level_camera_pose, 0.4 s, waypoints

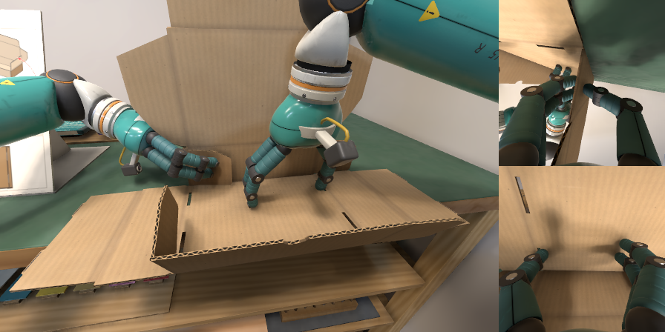R 62 183 248, -7 99 16, -96 -2 -27, 104, tips 0 -60 146, 12 62 145, -12 59 147. L -65 158 282, 89 44 -10, 4 13 99, 7, tips 0 10 139, 12 -13 143, -12 -16 143. Base. Head -9 30. Camera 1051, 0 50 87, 100 0 0
R516546312493599516404498473104t500500500i500500500m500500500 L484539321589544490504513599007t500500500i500500500m500500500 B500500500 E500500

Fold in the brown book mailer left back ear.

R516547312495599516404500473102t500501500i500496501m500499500 L484540321589544490504514599000t500489498i500514497m500513497 E501499
